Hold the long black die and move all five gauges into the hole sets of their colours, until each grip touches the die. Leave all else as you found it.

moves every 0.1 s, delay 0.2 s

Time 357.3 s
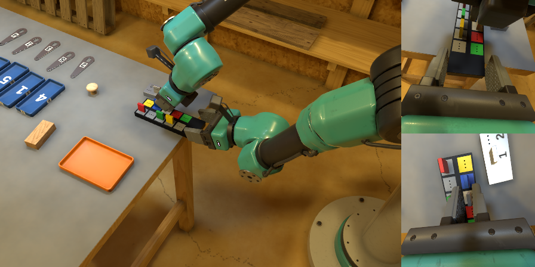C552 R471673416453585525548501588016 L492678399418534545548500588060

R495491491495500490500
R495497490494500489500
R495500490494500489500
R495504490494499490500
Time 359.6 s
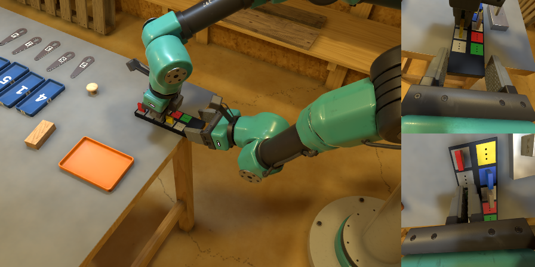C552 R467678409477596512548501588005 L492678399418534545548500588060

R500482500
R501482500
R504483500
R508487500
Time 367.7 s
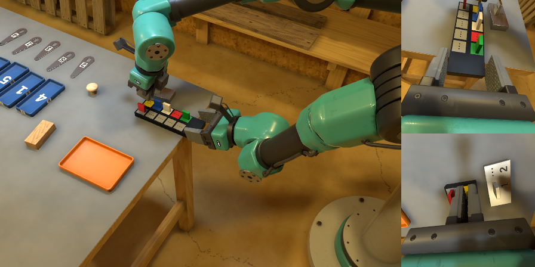C552 R459673423477596512548500588005 L492678399418534545548500588060

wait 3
R500501500
R501503500
R501505501
R501506501
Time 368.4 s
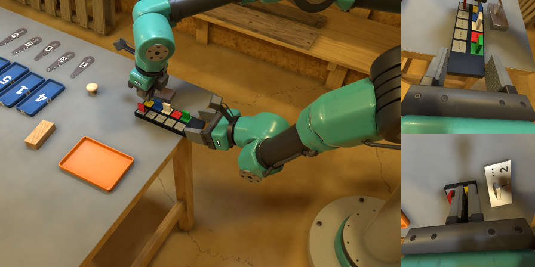C552 R459674423477596512548501588005 L492678399418534545548500588060

R500506500
R500506500
R500506500
R500506500
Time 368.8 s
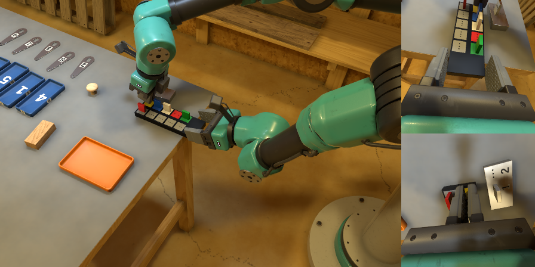C552 R459676423477596512548500588005 L492678399418534546548500588060

R500506500
R500505500
R500504500
hold
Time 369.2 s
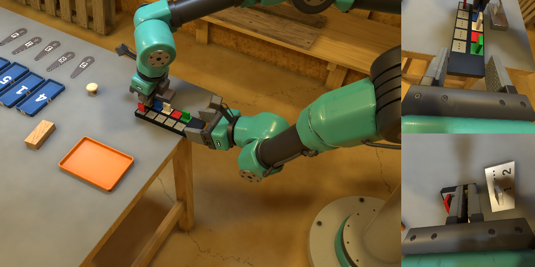C552 R459678423477596512548501588005 L492678399418534546548500588060

hold
hold
R500500500
hold
hold
hold
R500500500500500500511
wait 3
R500499500
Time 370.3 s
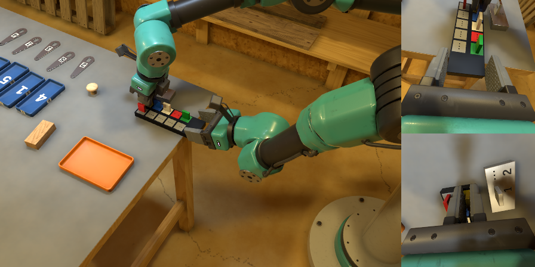C552 R459678423477596512548501588015 L492678399418534546548500588060

R500496500
R500492500
R500486500
R499482498500500501500
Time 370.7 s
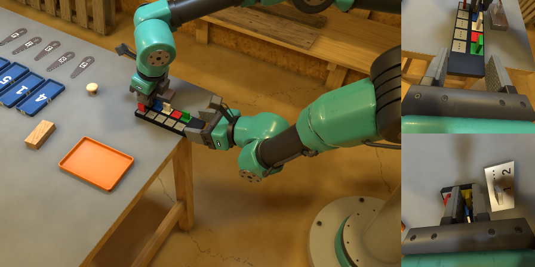C552 R459677423477596512548500588016 L492678399418534546548500588060

R496483493503500506500
R493487487506500511500
R492493485507500513500
R493499486507500512500
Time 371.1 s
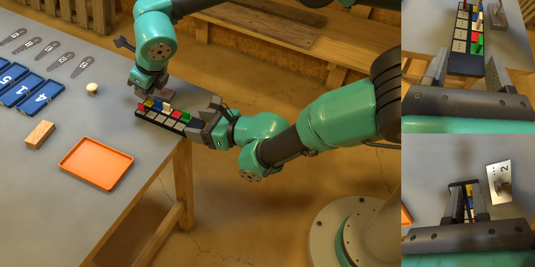C552 R458670421471594515548501588016 L492678399418534545548500588060

R496506491504500508500
R498512495502500505500
R499513499
R499510499
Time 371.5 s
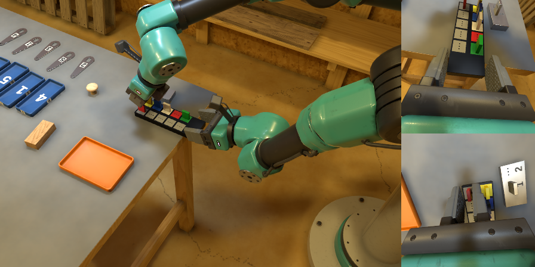C552 R455671416458588522548501588016 L492678399418534545548500588060

R500506501
R500504500
R500502500
hold
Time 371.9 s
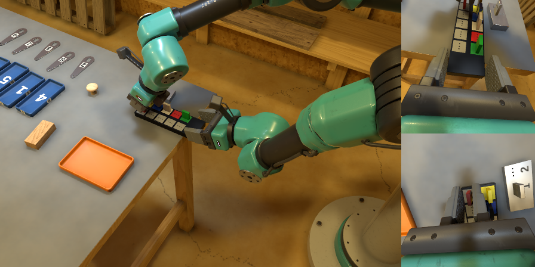C552 R455674416457587523548501588016 L492678399418534545548500588060

R500500500500500500484
hold
hold
hold
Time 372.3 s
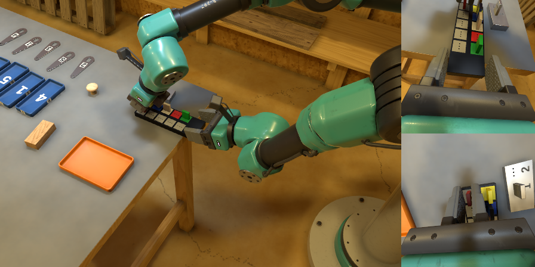C552 R455675416456587523548501588009 L492678399418534545548500588060

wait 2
R500498500
R500495500
R500489500
R500484500
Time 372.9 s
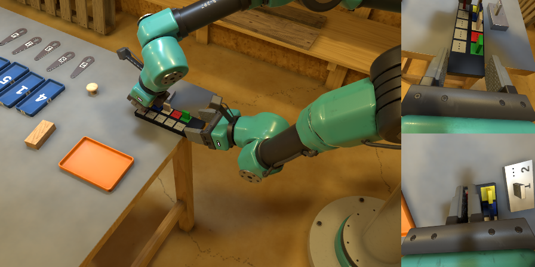C552 R455675416457587523548501588005 L492678399418534545548500588060

R500481500
R501482500
R504483500
R510486499
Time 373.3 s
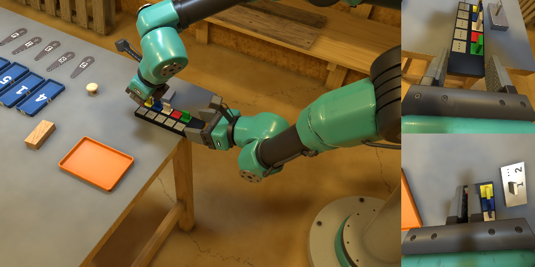C552 R455668416456587523548501588005 L492678399418534545548500588060

R523491497
R537496494
R545499494
R544503495
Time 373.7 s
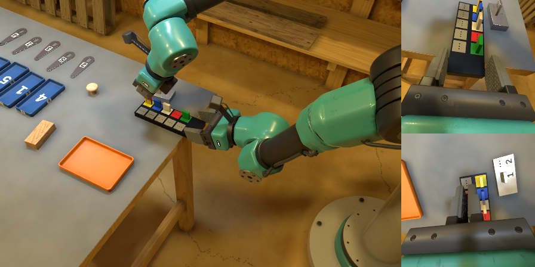C552 R462663415456587523548501588005 L492678399418534545548500588060

R528510497
R514515497
R504516499
R501512500
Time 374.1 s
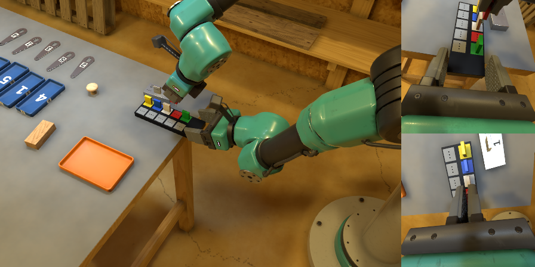C552 R477666412456587522548502588005 L492678399418534545548500588060

R500508500
R500504500
R500502500
hold
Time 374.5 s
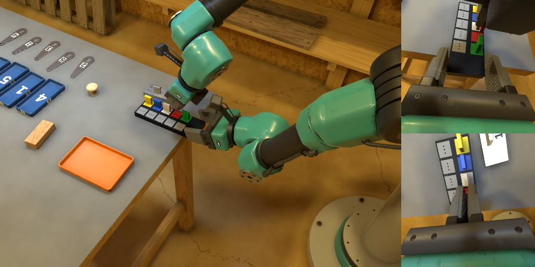C552 R478670412457587522548501588005 L492678399418534545548500588060

hold
R499502499
R499504499
R500505499
R500505500
